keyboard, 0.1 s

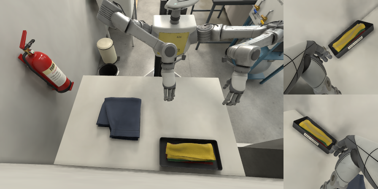R 130 675 395, 0 100 0, 3 0 -100, 89, tips 10 -2 134, 25 103 135, 7 104 135, -11 104 131. L 443 675 362, -1 100 -2, 18 2 98, 89, tips 10 2 134, 25 -104 136, 6 -103 135, -12 -104 131. Base. Camera 919, -4 87 49, 100 4 0

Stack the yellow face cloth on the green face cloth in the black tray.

R> a3 r2 w15 x1 L> d6 r2 w13 x1
